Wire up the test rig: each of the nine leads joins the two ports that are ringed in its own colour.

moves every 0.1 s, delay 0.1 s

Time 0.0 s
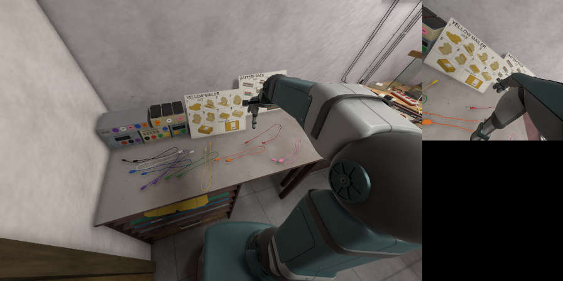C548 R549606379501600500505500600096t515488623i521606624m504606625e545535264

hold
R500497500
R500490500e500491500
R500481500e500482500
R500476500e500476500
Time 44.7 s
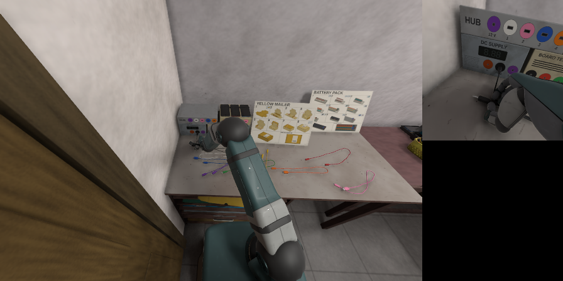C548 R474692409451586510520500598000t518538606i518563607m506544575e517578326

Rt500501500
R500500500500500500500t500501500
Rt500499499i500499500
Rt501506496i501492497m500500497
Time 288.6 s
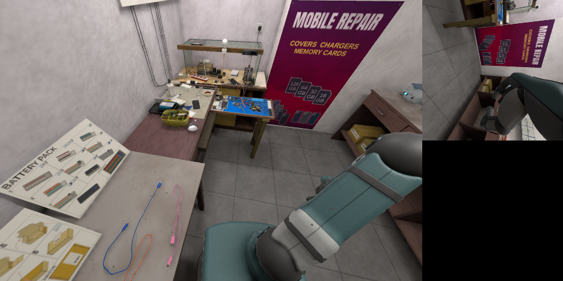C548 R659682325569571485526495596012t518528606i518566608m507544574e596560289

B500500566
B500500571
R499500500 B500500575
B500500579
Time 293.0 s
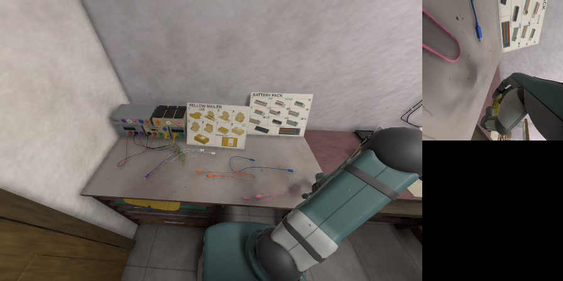C548 R650681331566575489523494597012t518528606i518566608m507544574e592557291

R445492536502493511500
R444494537503493512500
R443495538503494512500
R441498538504495513500
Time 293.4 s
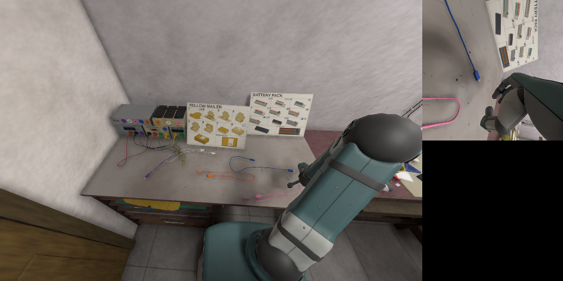C548 R628678345554584498514494599012t518528606i518566608m507544574e580552294

R441501537504496514500
R441503536504498515500
R441505536503498515500
R440506536501498516500
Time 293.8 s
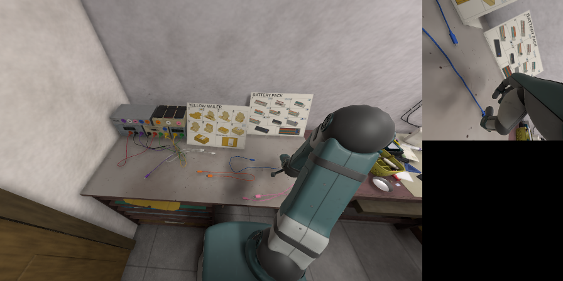C548 R605679360537593504511491599012t518528606i518566608m507544574e570550299

R440507536499499516500
R441507535498499515500
R445507532497500514500
R456505525497500511500
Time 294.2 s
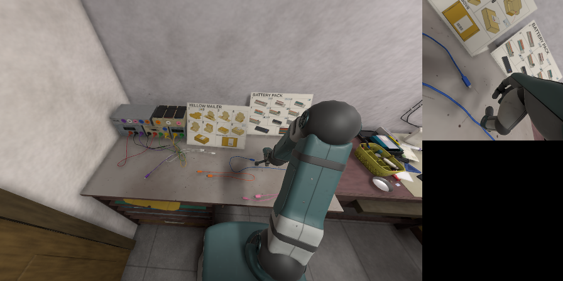C548 R582682373517598503511495599012t518528606i518566608m507544574e562552305

R470503517497500507500
R484501509
hold
hold
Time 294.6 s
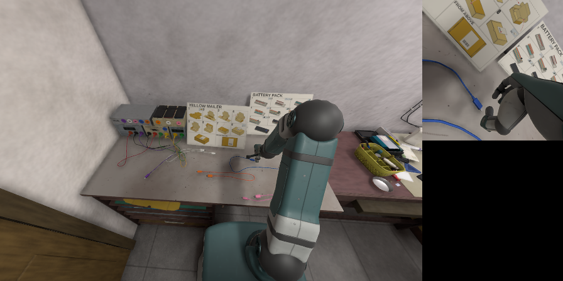C548 R572683379509600499511500599012t518528606i518566608m507544574e557553309

hold
R496504500
R493509501500499501500
R492515501
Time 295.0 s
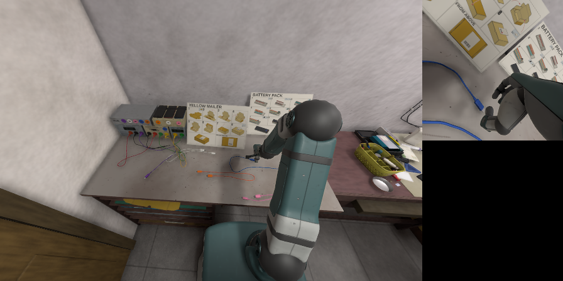C548 R570684379509600499511500599012t518528606i518566608m507544574e557554309

R494519501500499500500
R496518501
R498514501t500505500i500495500
R500509500
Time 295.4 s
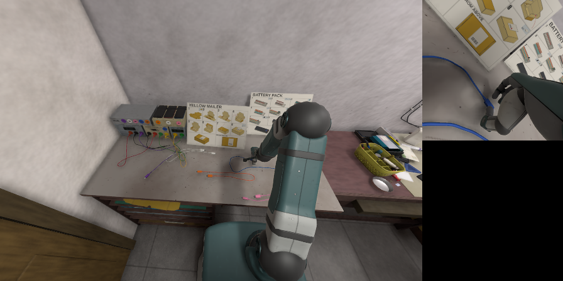C548 R568691379508600499510500600012t518528606i518566608m507544574e557558314

R501505500i501495500
Ri501495500
Rt500501500i501495500
Rt500502500i500495500
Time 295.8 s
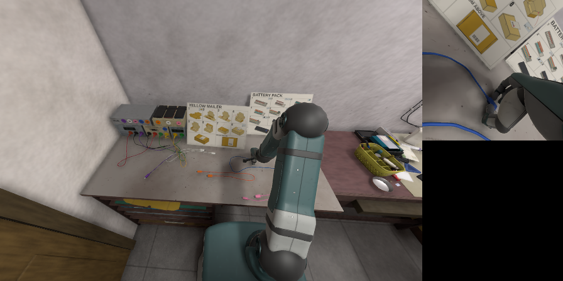C548 R568693380509600500510499600004t518533606i519560608m507544574e557560316

R501501498t500499500i499500500
Rt500501499i500498499m500500499
Rt500504498i501496498m500500497
Rt500505497i501495497
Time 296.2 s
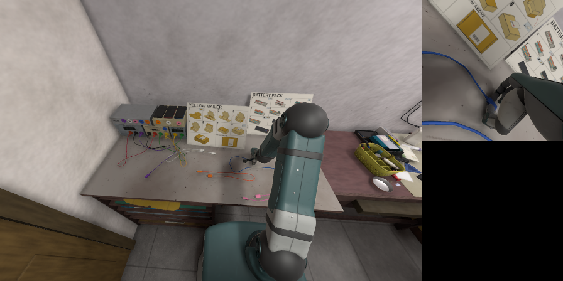C548 R568693380509600500510499600003t518532606i518558607m507544573e557560316

R500501500t500506498i501494498m500500497
Rm500500497
R499500500500496497500t501504499i501495499m500500497
R498500500500490493500i501496498m500500497
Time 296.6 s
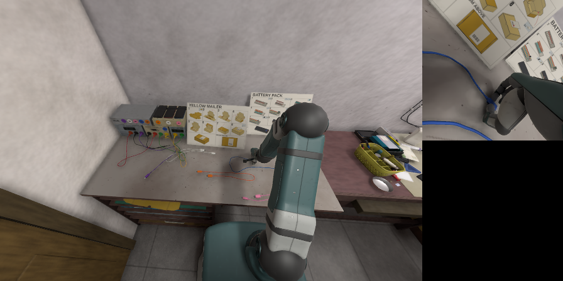C548 R568693380509600500509499600002t518534606i519557607m507544569e557560316

R498500500501484488500t500503498i500497498m500500497
R499500500502480484500m500500497
R499500500504478481500i500497499m500500497
R499500500506478480500t500502499
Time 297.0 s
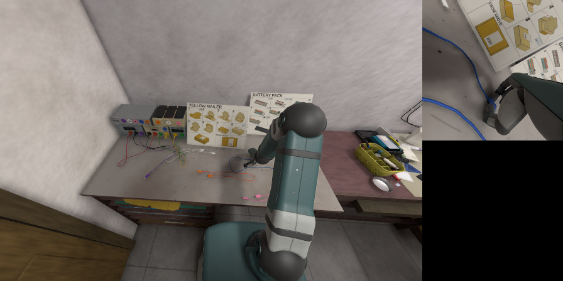C548 R568692380526596506486498599002t518534606i518558607m507544565e556560316

R499500500507479480500
R499501500509481479500m500500501
R499501500511482479500
R499501499512484479500
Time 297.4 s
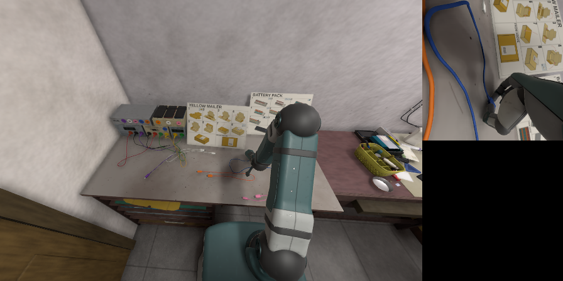C548 R569692381546586523460496592002t518534606i518558608m507544564e555561318

R499501499511488483500
R500501499509492488500
R500501500506496493500m500500501
hold
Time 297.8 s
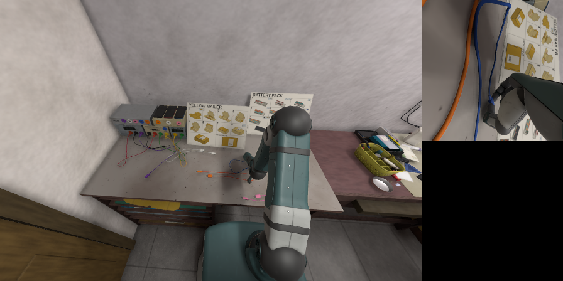C548 R569691381559567545443495582002t517534606i518558608m507544565e555566323

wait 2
Rt501505498i501493497m500500501
Rt501511494i502488493
Rt502515492i503485490m500500499
R499499500m500501498
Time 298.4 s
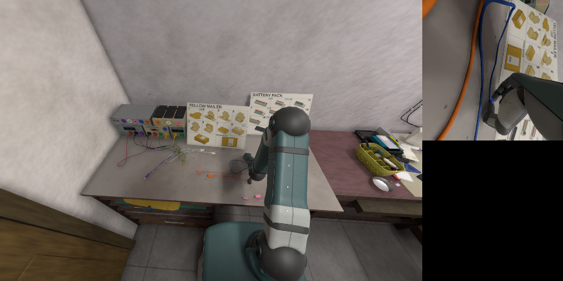C548 R569691381559566546442495582002t517534606i518557608m507544567e555568324

R498492500t502516491i503484490m500500497
R495483499500499500500i503484490m500501498
R482473496500496500500
R467467493500492499500
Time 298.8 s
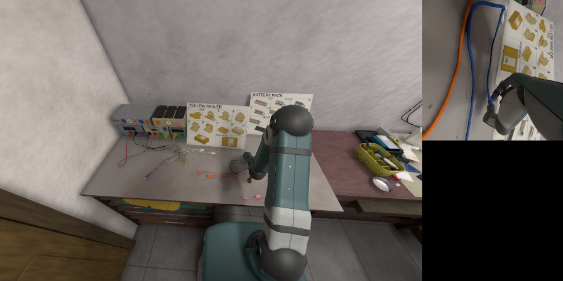C548 R567687381559566547441495581002t517534606i519557608m507545564e554565321

R455469492500489499500
R448475490500487499500
R445482490500486500500
R442485491501486500500
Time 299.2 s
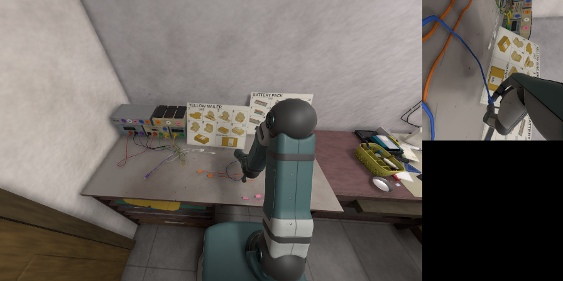C548 R552676378553565555431495572002t517534606i518557608m507545563e545554311

R441488492501485500500
R440490494500485499500
R439492496500485499500
R438493498500485500500
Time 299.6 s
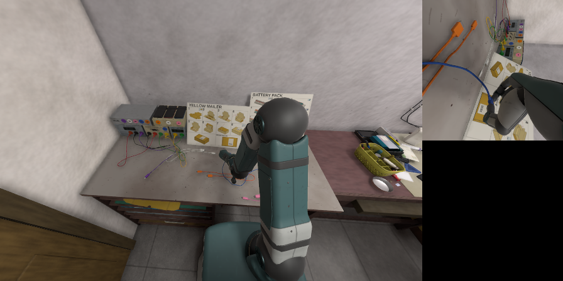C548 R525670375540564566416496555002t517534606i518557608m507545563e536550305

R438495500500486500500
R438496501501486500500
R438497502501487500500
R437498503500487500500
